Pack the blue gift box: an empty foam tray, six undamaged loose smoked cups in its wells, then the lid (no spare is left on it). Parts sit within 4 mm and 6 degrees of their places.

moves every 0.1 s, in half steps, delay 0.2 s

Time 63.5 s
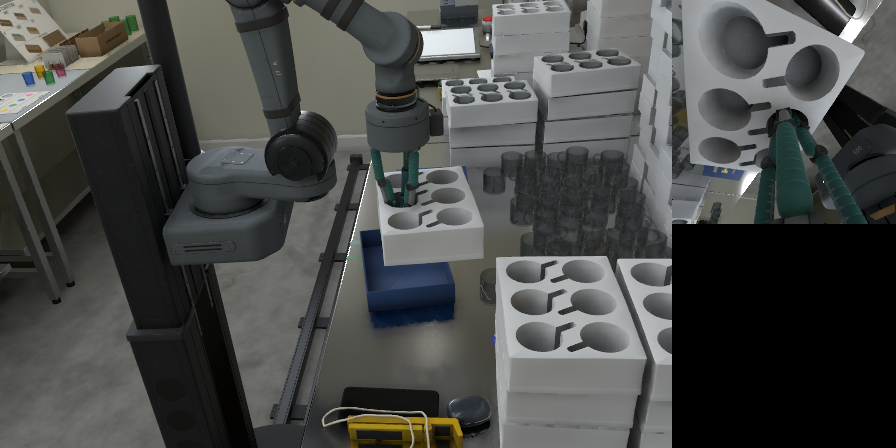C530 R513642495500600500455500411027e463537505

R500514500e507498466
R501514501e510498444
R496514504e507498436
R490514507e505500456
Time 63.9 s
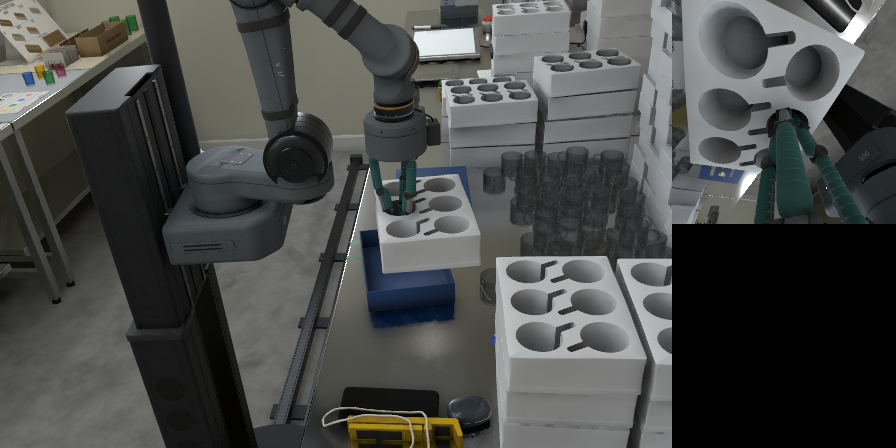C530 R513646496500600500455500411027e465537501

R492512509e505500480
R495512509501498501500e507502495
R496514507e508502497
R497514506e511500494
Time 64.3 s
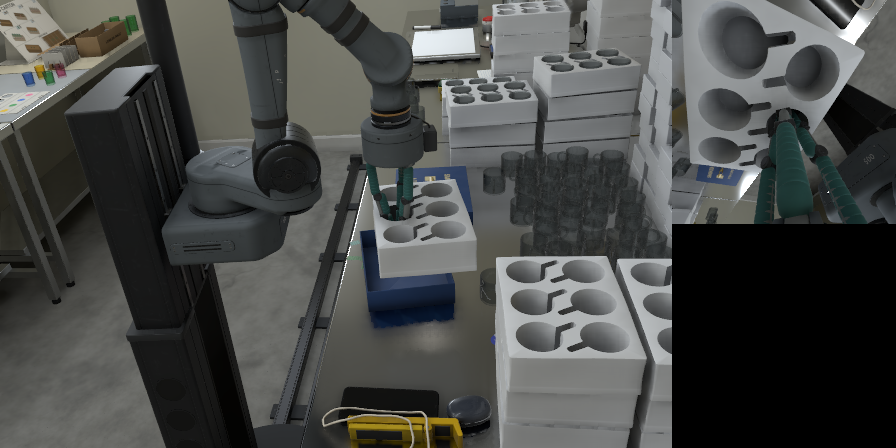C530 R511649498500600500455500410027e467537492

R497514506e511500491
R495526512e519502491
R487552523500498500500e542508498
R480574533e559518513
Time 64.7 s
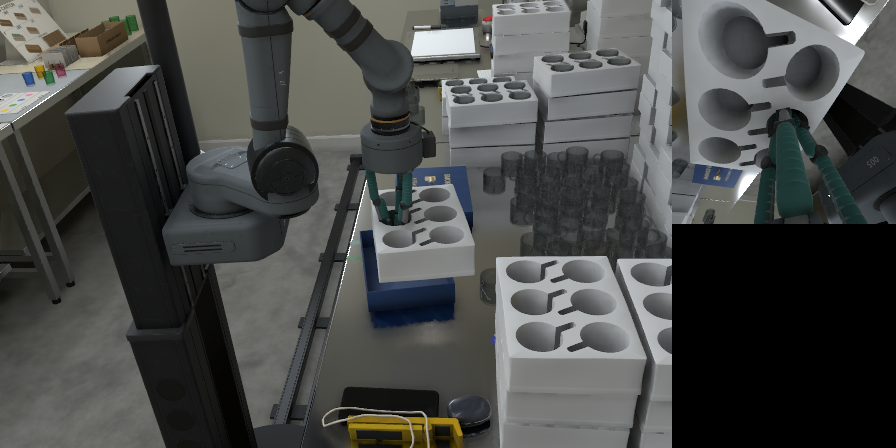C530 R511652499500600500456500410027e469537491

R477580536501498499500e559526530
R480572533501498499500e545532533
R487552526e527528524
R492530514e512520514
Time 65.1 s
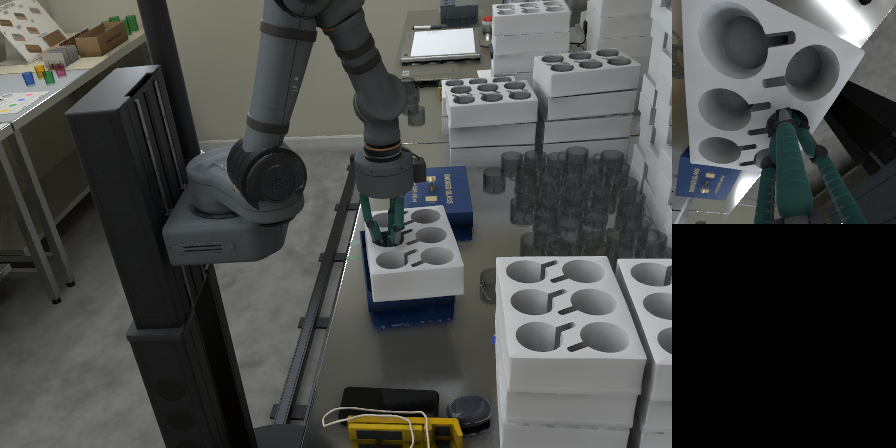C530 R506668507500600499457499410027e481541494

R497512506e503510503
R500504503
hold
hold
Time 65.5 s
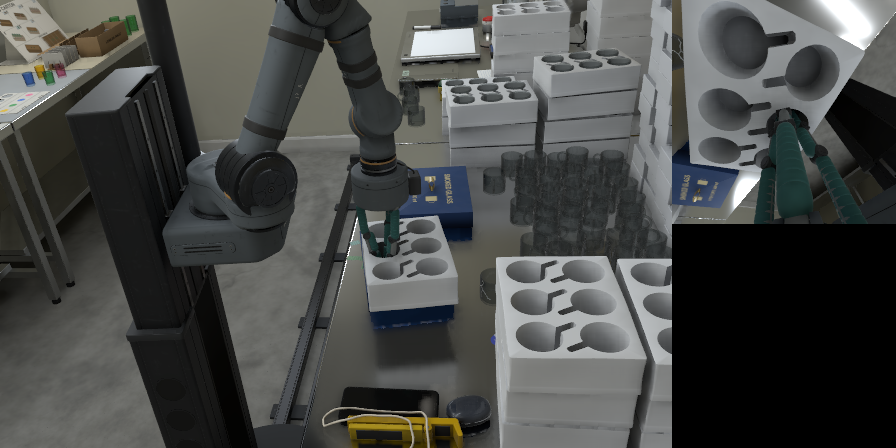C530 R505674510500600500458500409027e485546499

hold
R499498516
R500496535499500501500
R501494564497498503500e486514530
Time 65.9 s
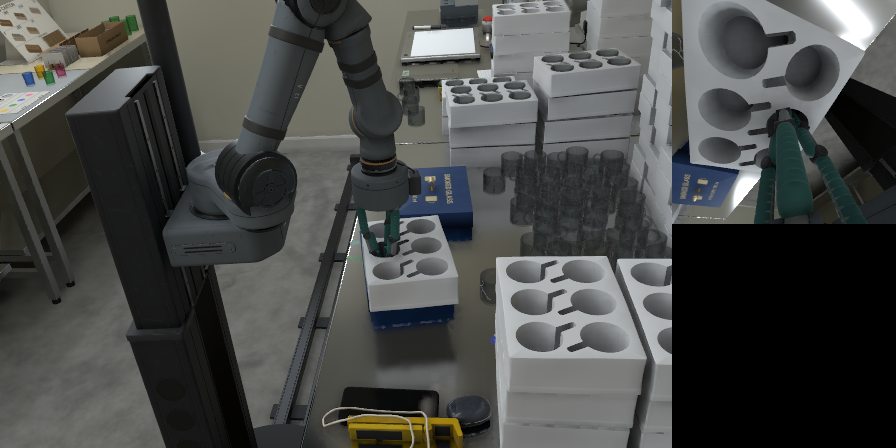C530 R505674510500600500458500409027e485546498

R501494582496500504500e489518542
R495492579496500504500
R500496571497500506500
R502500548
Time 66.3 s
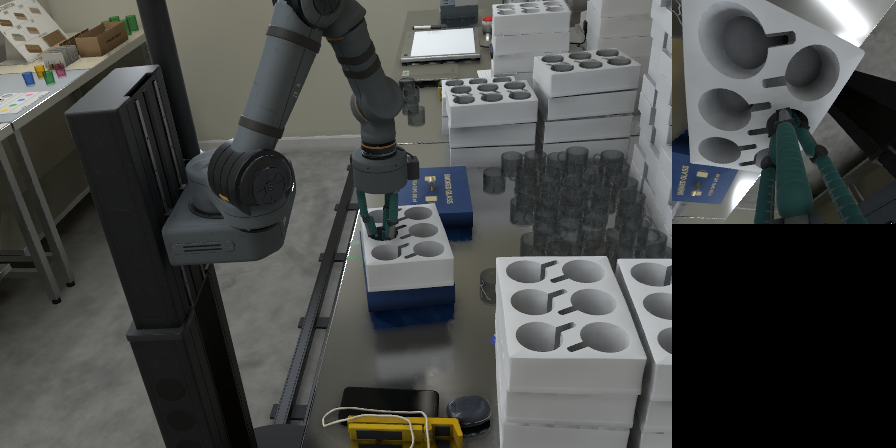C530 R505673524498600497458497409027e484548505

R501504525
R498514509
R499522501
R500522500
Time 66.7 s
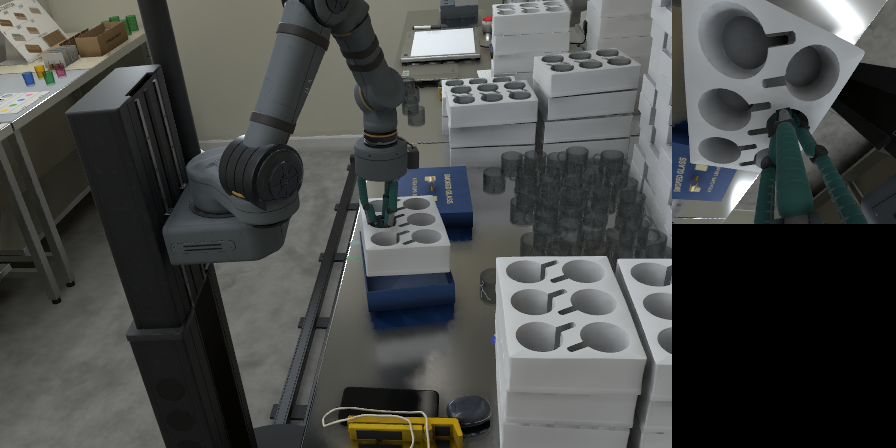C530 R505673534495600496458495410027e486550513

R501518501
R504510504
R507508507
R504514504504500496500
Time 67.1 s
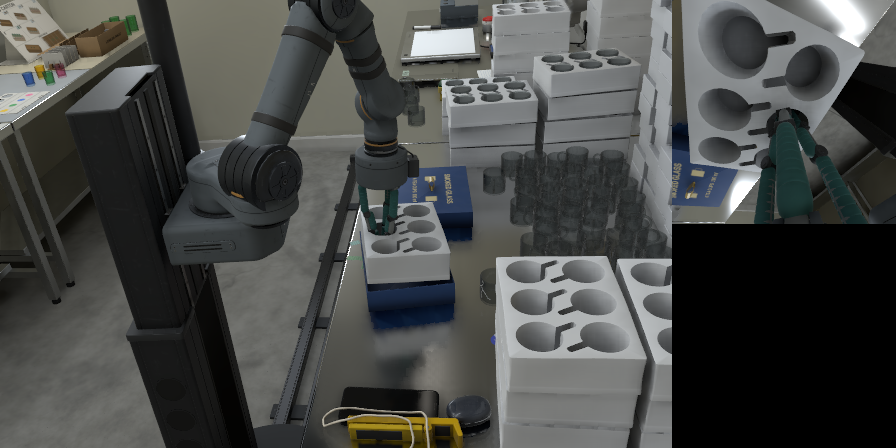C530 R505678534495600497458495409027e489552515

R499524499507500490500
R494532495
R496534496503500497500
R500538500501500499500
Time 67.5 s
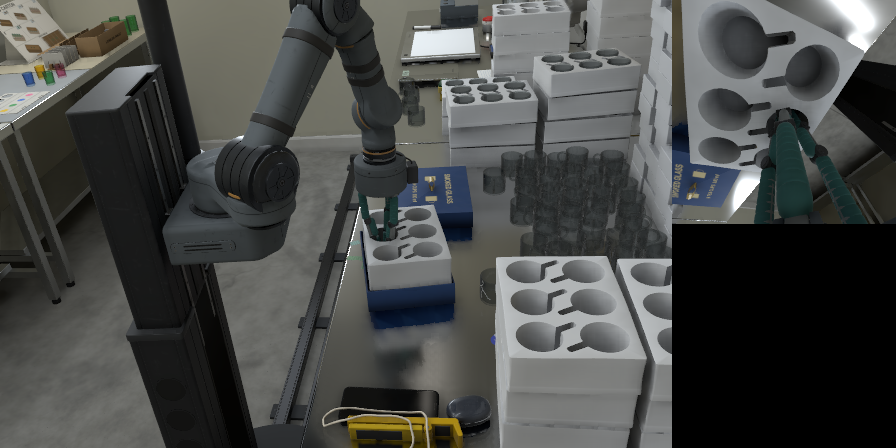C530 R505682534499600499458499409027e489554516

R500536500501500499490
R500522500500500500490
R500508500500500500490
R500502500500500500490
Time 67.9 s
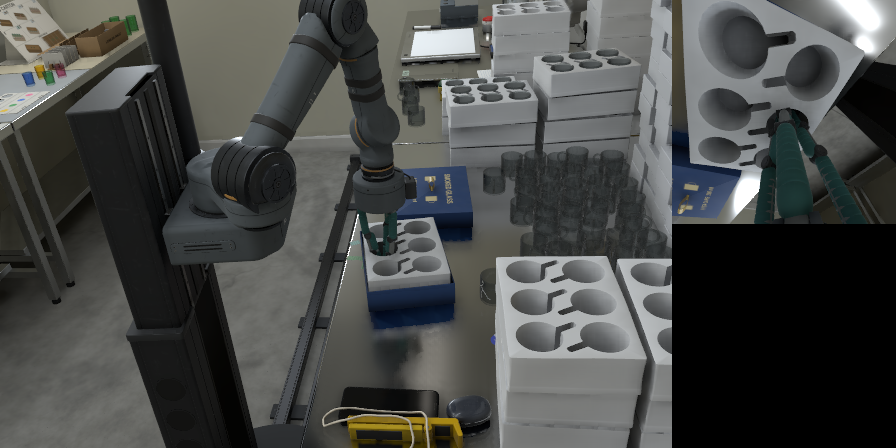C530 R505690534500600500457500410024e491560520

R501500499500500500480
hold
R500500500
R500498500
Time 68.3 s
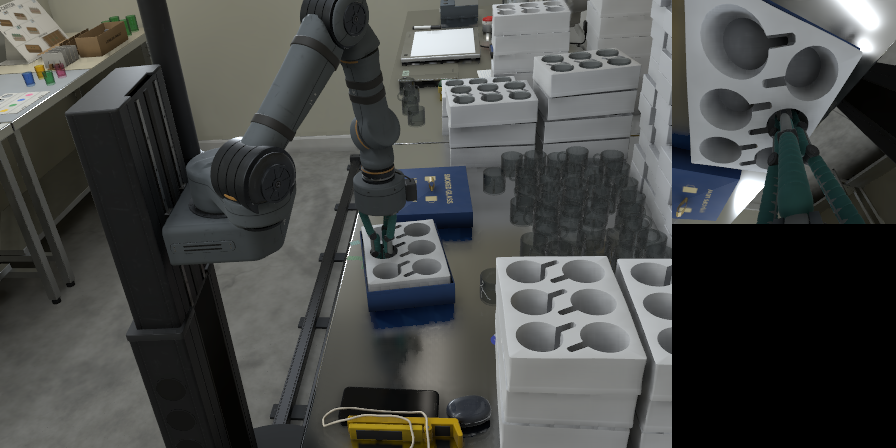C530 R505690534500600500458500409006e492561520

R500488500500504500500
R500476500500512500500
R500466500500516500500
R500458500500520500500
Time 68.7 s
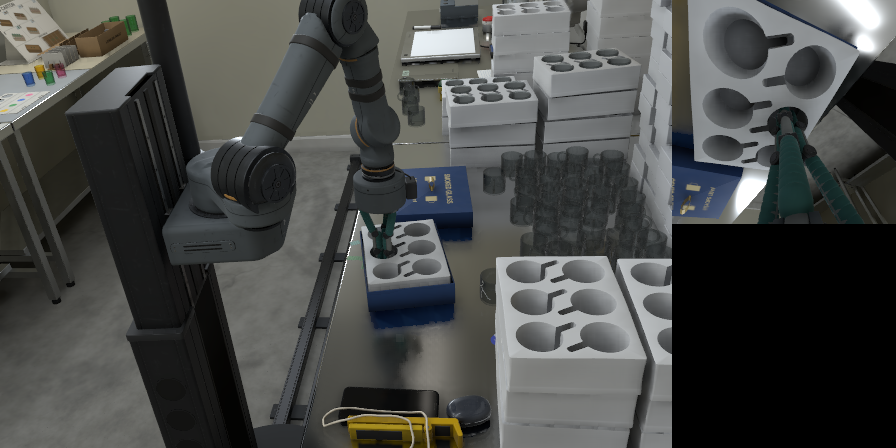C530 R505689534500600500455500411002e492560520

R500452500500524500500
R503450497499528501500
R516458488499526501500
R533472479500524500500
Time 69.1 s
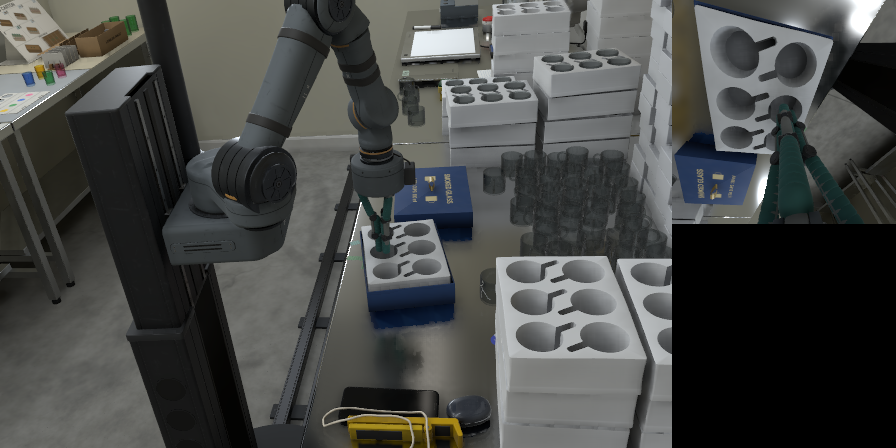C530 R505679534500600501441501419002e487553515

R551486465500528500500
R566492458500532500500
R567494456499534499500
R562496459499534499500
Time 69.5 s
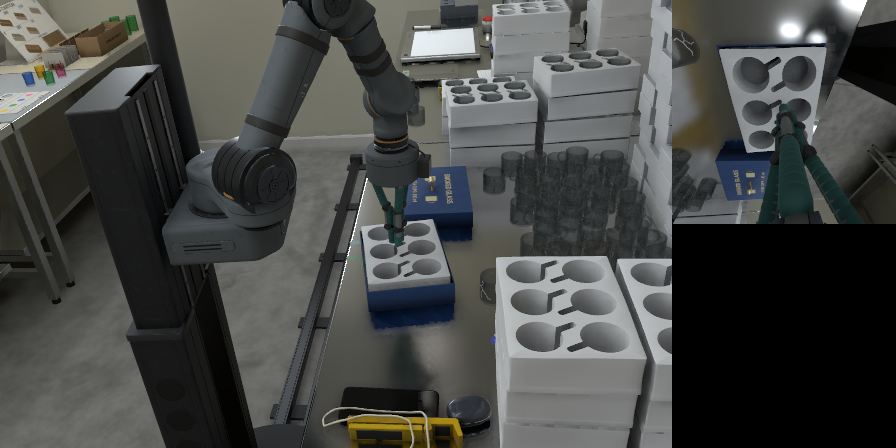C530 R514673528500600501425500434002e487550508

R558496461499534499500
R556496462499534499500
R554496465499534499500
R552496467499534499500
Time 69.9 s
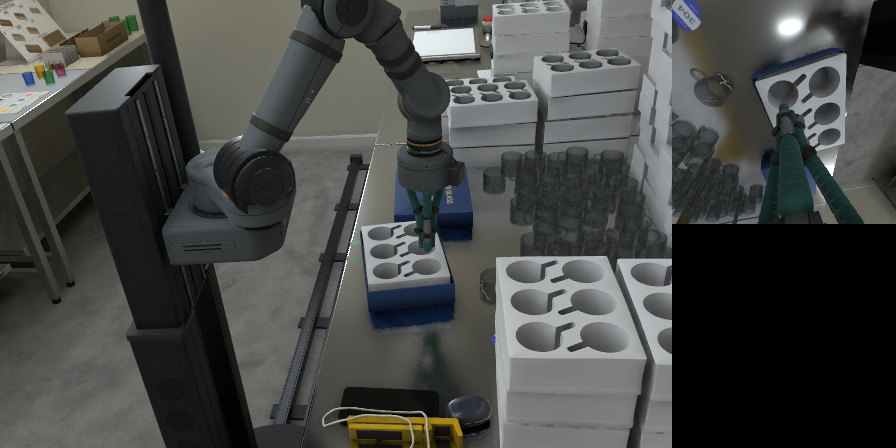C530 R528672519499600501410500456002e494552502

R552496467499534499500e520514481
R552496467499534499500e520518481
R551496465499534499500
R551496465500536500500
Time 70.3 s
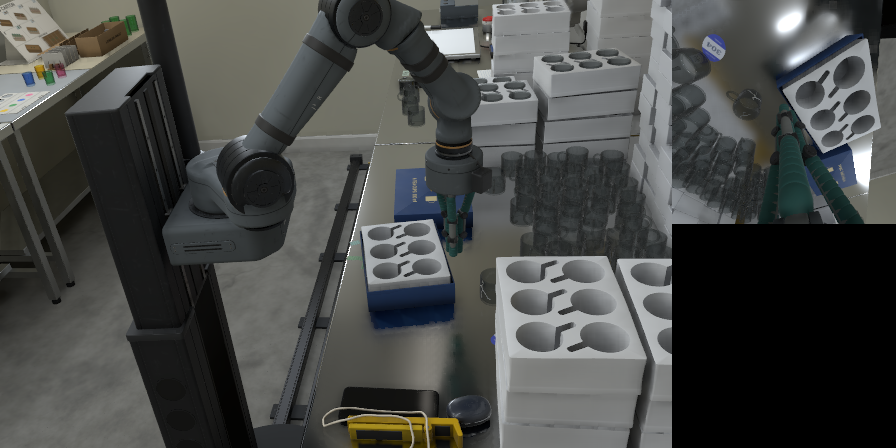C530 R539671511499600500402499481002e500555498

R552496467500536500500
R554496465499534499500
R555494464499534499500
R555494464499534499500
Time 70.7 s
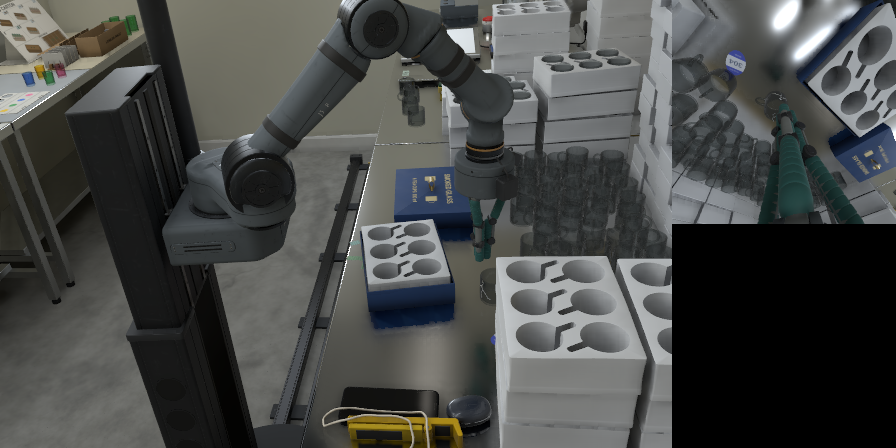C530 R551670503499600500400499508002e506558494

R561496461499534499500
R563496461500534497500
R565496459500532497500
R561494461499528499500
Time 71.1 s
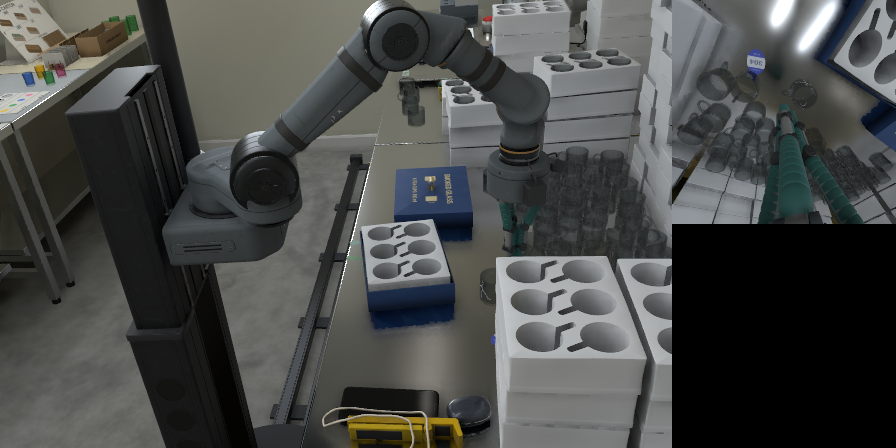C530 R564669495499600500406499534002e514562490

R544496470499518499500
R529498480499510499500
R514498491
hold
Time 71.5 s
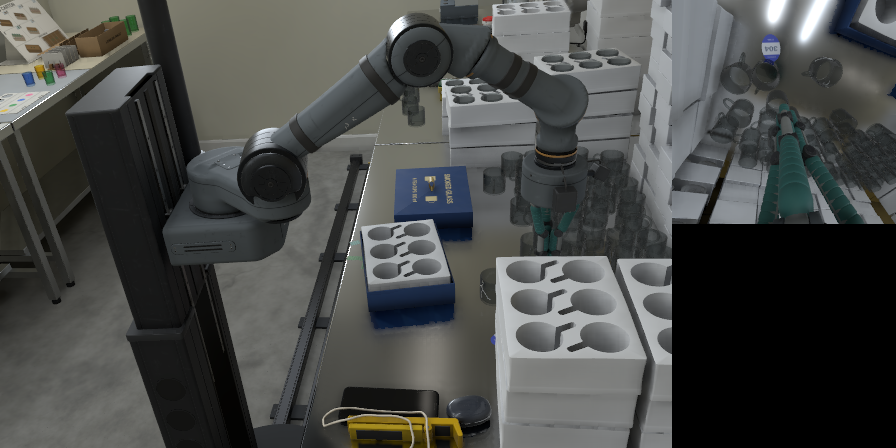C530 R576668487500600500414500551002e523569487

R501500501500500500500
hold
hold
hold
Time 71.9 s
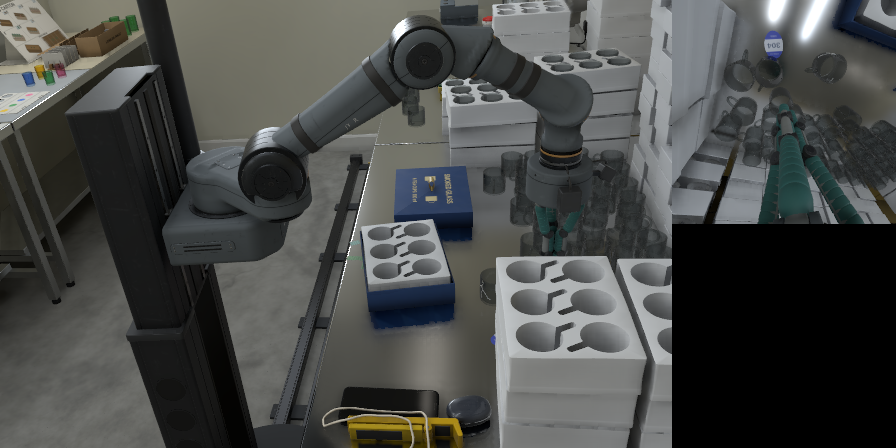C530 R576668487500600500414500551002e523569487

R504510501500506500500
R511522502500514500500
R517532505500522500500
R521538506499528499500
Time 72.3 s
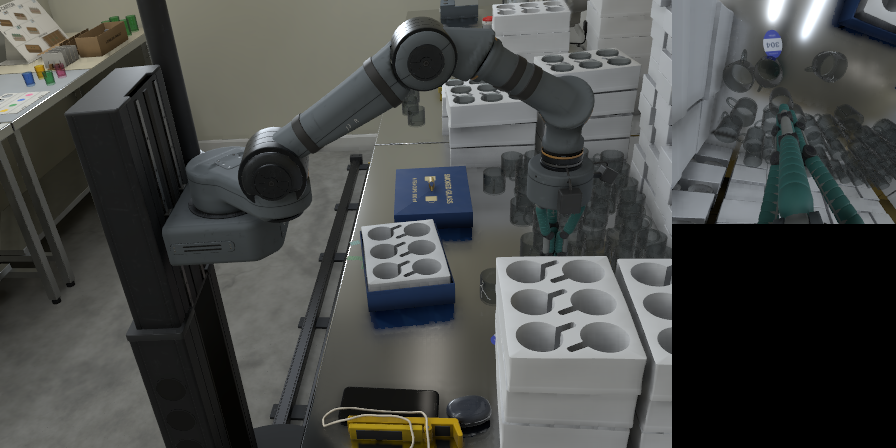C530 R577669487500600500416500554002e524570487

R519540506499526499500
R514538502499524499500
R508538500501524499500
R504540501501522499500
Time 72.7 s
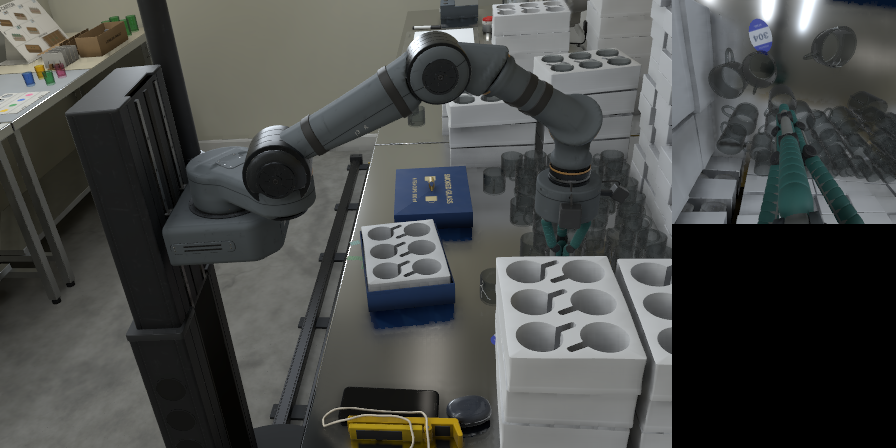C530 R581678488499600500428500569002e529576489

R501546501500516500500
R501550501499508499500
R500542500
R499528499500500500524e498522496
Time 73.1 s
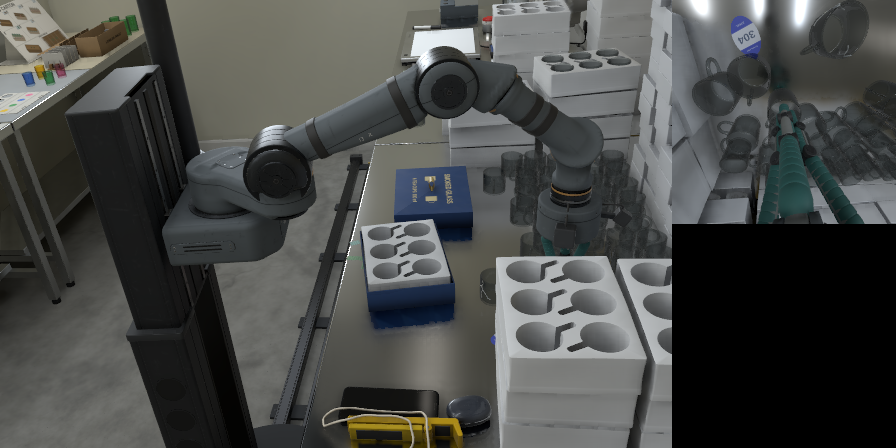C530 R582687488499600500438500579002e532582489

R499514499
R500506500
hold
hold
